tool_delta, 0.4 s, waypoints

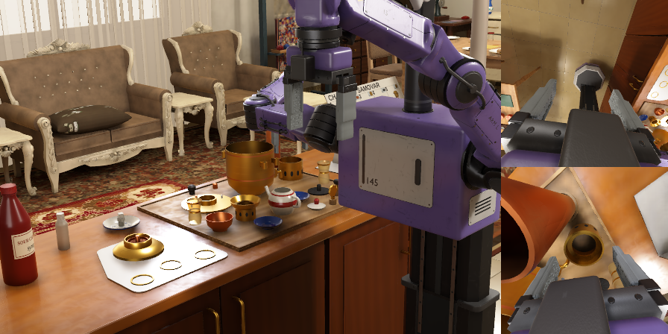R 109 644 2295, 0 100 -1, 94 1 34, 94. L 97 274 1095, 0 100 0, -68 0 74, 94. Base. Camera 1684, -1 29 96, 100 3 0

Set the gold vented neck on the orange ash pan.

R500498566500501500500 L501499501500500500500 B500500500
